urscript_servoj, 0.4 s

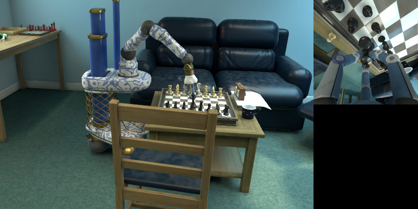R joints 54 46 30 90 -24 40 -41, 548 -284 172, 22 -1 -98, 88 43 19, 14, tips 0 -15 147, 14 8 146, -12 7 146. Torso joints 289. Base. Camera 470 -2176 839, -8 93 -36, 99 10 3
servoj([0.9354, 0.7987, 0.5309, 1.5714, -0.4165, 0.6901, -0.7232])
rq_move(230)
set_thumb([0.000, -0.015, 0.147])
set_index([0.014, 0.008, 0.146])
set_middle([-0.012, 0.007, 0.146])
set_torso([0.289])
set_base([0.000, 0.000, 0.0000])

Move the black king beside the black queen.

servoj([0.9302, 0.8060, 0.5237, 1.5736, -0.4211, 0.6783, -0.7188])
rq_move(254)
set_thumb([0.000, -0.007, 0.143])
set_index([0.005, 0.003, 0.142])
set_middle([-0.005, 0.002, 0.142])
set_base([0.000, 0.000, -0.0005])
